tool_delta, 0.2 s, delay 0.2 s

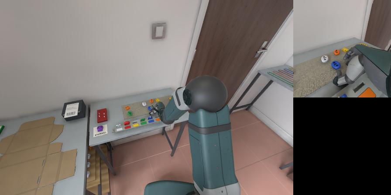R 42 661 567, -59 72 36, 52 0 85, 29, tips 17 16 107, 16 77 107, 7 44 74. Base. Head 7 44. Camera 683, 0 69 72, 100 0 0

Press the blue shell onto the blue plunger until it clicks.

R500499500499504501499t500500500i499500500m500500500
